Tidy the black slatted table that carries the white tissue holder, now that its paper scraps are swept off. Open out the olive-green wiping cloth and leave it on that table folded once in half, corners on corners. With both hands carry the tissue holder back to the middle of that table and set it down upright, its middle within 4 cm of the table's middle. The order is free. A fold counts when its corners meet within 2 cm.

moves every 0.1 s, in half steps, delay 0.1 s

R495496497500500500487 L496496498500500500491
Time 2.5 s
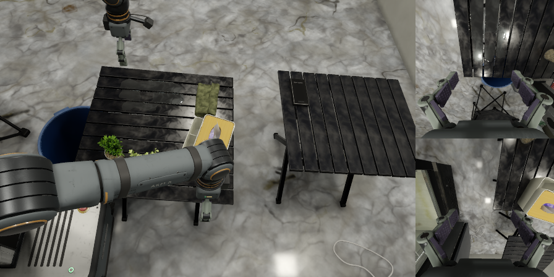C560 R513687312500600500498500600106e445597281 L445689436500600500502500400106e375590431

R496496500502504501500 L497502492498496499500
R496496505506510501473e495512497 L497508483494490499477
R497496512514520502500 L505518471487476498500
R497494521521532503465 L516522461483462499477
R500492529528542507500 L533518458478450499500
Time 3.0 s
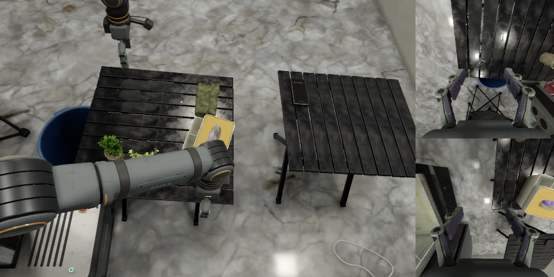C560 R513687314499600506508494600075e444599280 L446692433501600494513494401078e373597429

R499490535531548508477 L553510459478442499471
R504484537535550510500 L571494463479438501500
R504482537536550513478 L586482463478436505470
R506476538536550513500 L597464459476436509500
R508474539537550515477 L603452456475438510473
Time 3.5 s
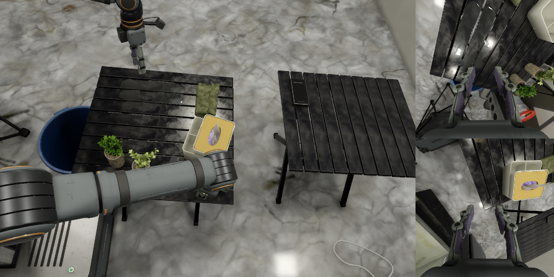C560 R514684323498595530542474587038e444602278 L460691425504598479554480418031e381613419

R508468539536550517500 L608436449473440514500
R511466538538550518478 L612424445474442517500
R512460536537548520500 L611410438474448518500
R512458535539548521482 L609398434475452521500
R515452534540546523500 L599386432475458521500
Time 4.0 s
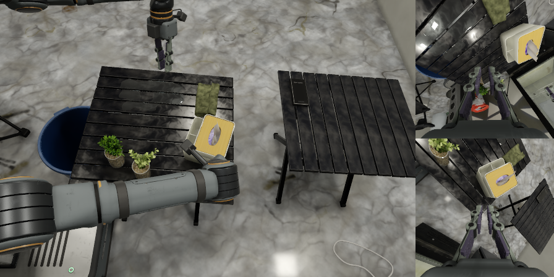C560 R518678331501584554573463557005e443605276 L484676414505592462584476451016e403619410

R513450533542546524500 L592378431475464524500
R514446531542544524500 L580374434478470523500
R515442529541542526500 L570374436480474524500
R515440529542538529500 L552390445486480520500
R516434527544538529500 L536412457489486515500
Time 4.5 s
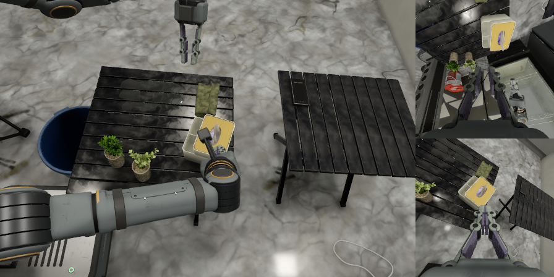C560 R521667338507566575592467520000e441609274 L501651401500586448596485475016e425611402

R515432525544536529500 L519444474493492510500
R514428522545534532500 L507470486
R513428519545530532500
R513430515543528531500
R510440511536522526500
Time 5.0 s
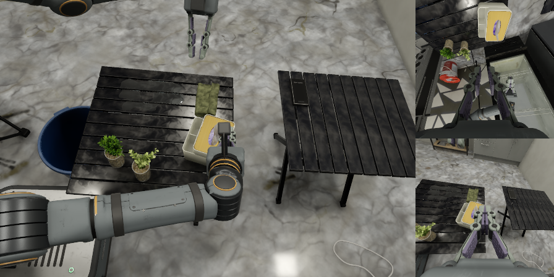C560 R525653343514543589599488490000e439612272 L504644398497584446597489479016e429608400

R506452507528516520500
R501468503519510511500
R497482501
hold
R496496498502500501500
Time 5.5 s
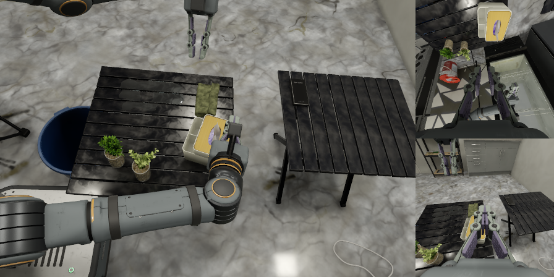C560 R527647345518533593598500481000e438613272 L504644398498584446597489479016e429608400

hold
L499496497
hold
hold
hold
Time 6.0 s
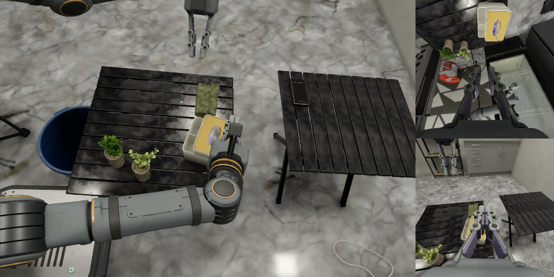C560 R527647345518532593598500481000e438613272 L504644398498584446597489479016e430608400

L496498498
R495496497 L495496497
R493494497 L494496495
hold
hold
